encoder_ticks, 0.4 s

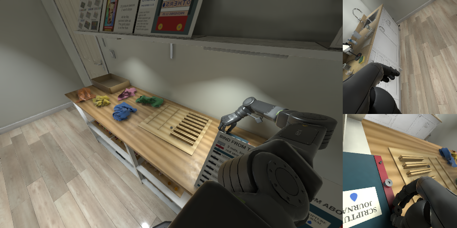R joints 111 106 -130 60 132 -79 -108, 184 -665 66, 0 1 -100, 61 80 1, 15, tips 15 32 124, 24 60 126, 7 64 126, -10 40 66, -21 39 60. L joints 98 94 -60 141 83 -105 70, 276 380 344, 0 0 -100, -87 -50 0, 96, tips 15 12 123, 21 -106 124, 4 -106 125, -13 -107 122, -28 -104 102. Torso joints 378. Base. Head -43 39. Camera 53 -61 622, 57 -53 -62, -68 -73 0
3316,3256,574,2732,3552,1148,824,15,15,32,124,24,60,126,7,64,126,-10,40,66,-21,39,60,3165,3119,1370,3653,2994,855,2850,96,15,12,123,21,-106,124,4,-106,125,-13,-107,122,-28,-104,102,378,0,0,2048,1557,2486

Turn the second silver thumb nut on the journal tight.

3228,3380,684,2919,3483,1391,1167,0,15,40,122,23,56,124,6,60,124,-10,40,62,-20,40,56,3165,3119,1371,3653,2994,854,2850,96,15,12,123,21,-106,124,4,-106,125,-13,-107,122,-28,-104,102,378,0,0,2048,1559,2486
